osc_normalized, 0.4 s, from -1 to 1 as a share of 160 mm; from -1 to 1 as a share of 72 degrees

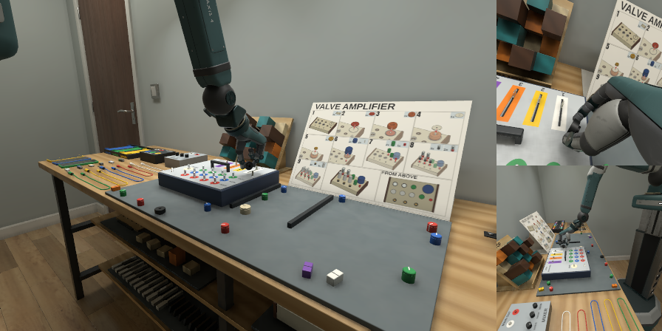R 624 -229 92, 27 20 -94, 67 -74 4, 10, tips 15 29 124, 15 64 125, 7 43 68. Base. Camera -104 -406 266, 94 23 -23, 24 -97 -1

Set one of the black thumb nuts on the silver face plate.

[-0.196, -0.239, -0.016, 0.078, -0.189, -0.209, 1.00, 0.000, 0.000, 0.000, 0.000, 0.000, 0.000, 0.001, 0.007, -0.021, 0.000, 0.000, 0.000]
